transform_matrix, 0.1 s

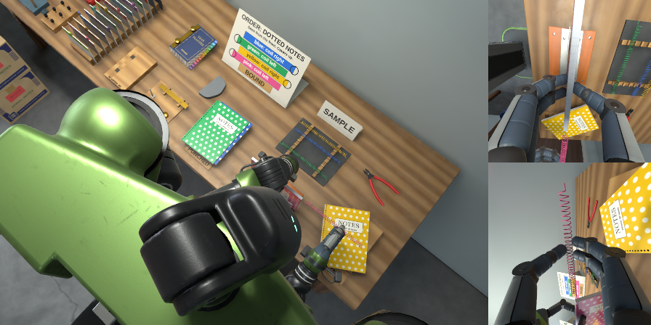R 368 -112 170, 97 -2 -24, -24 -4 -97, 7, tips 0 -13 144, 12 12 146, -12 11 146. L 379 112 151, 0 0 -100, 100 -2 0, 3, tips 0 10 143, 12 -10 145, -12 -10 145. Base. Camera 31 -53 1336, 26 23 -94, 65 -76 -1
right matrix: -0.008 -0.244 0.970 0.368 -0.999 -0.041 -0.018 -0.112 0.044 -0.969 -0.243 0.170; gripper: 0.007; thumb: 0.000 -0.013 0.144; index: 0.012 0.012 0.146; middle: -0.012 0.011 0.146
left matrix: 0.018 1.000 -0.003 0.379 1.000 -0.018 0.001 0.112 0.000 -0.003 -1.000 0.151; gripper: 0.003; thumb: 0.000 0.010 0.143; index: 0.012 -0.010 0.145; middle: -0.012 -0.010 0.145
base: 0.000 0.000 0.000

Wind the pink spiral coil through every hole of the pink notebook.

right matrix: 0.010 -0.243 0.970 0.366 -0.999 -0.033 0.002 -0.113 0.032 -0.970 -0.243 0.170; gripper: 0.000; thumb: 0.000 -0.005 0.141; index: 0.012 0.003 0.143; middle: -0.012 0.003 0.142
left matrix: 0.018 1.000 -0.002 0.379 1.000 -0.018 0.001 0.112 0.001 -0.002 -1.000 0.151; gripper: 0.000; thumb: 0.000 0.000 0.139; index: 0.012 0.000 0.141; middle: -0.012 -0.001 0.142
